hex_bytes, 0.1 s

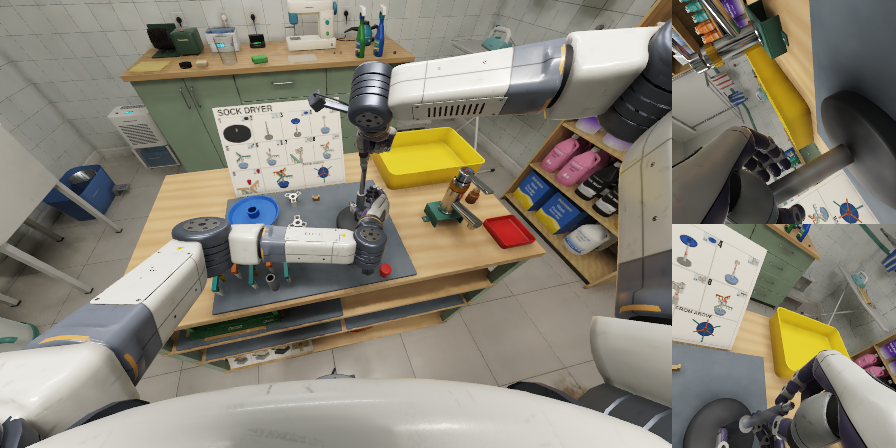R 74 342 472, -1 100 0, 33 0 95, 1, tips 14 35 124, 17 58 125, 7 45 63, -10 42 56, -22 42 51. L 75 476 466, -45 28 85, -89 -7 -45, 40, tips 15 -19 124, 21 -75 126, 4 -75 125, -13 -75 122, -28 -76 110. Camera 596, 0 78 63, 100 0 0

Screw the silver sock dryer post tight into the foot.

7FD8058018037FAA72FEB80080080080080080080080080080080080080080080080080080180080080093B800800800800800800800800800800800800800800800
